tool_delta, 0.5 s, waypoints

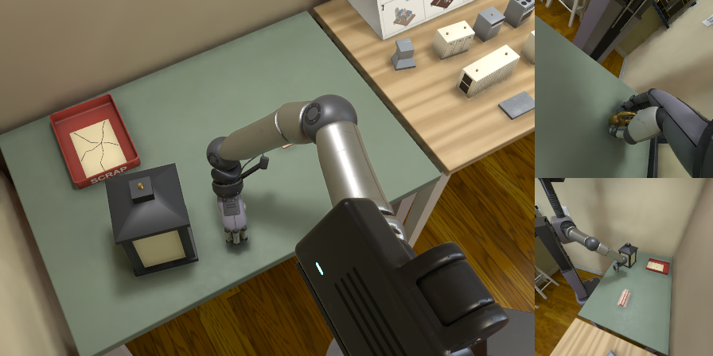R -74 1189 574, 0 100 4, 14 4 -99, 20, tips 12 23 104, 18 56 105, 3 55 105, -10 51 102. Base. Camera 2002, -1 86 51, 100 1 0

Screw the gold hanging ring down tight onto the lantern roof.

R495497431500499501484t501513497i500492498m500497499r500500500 B500500500
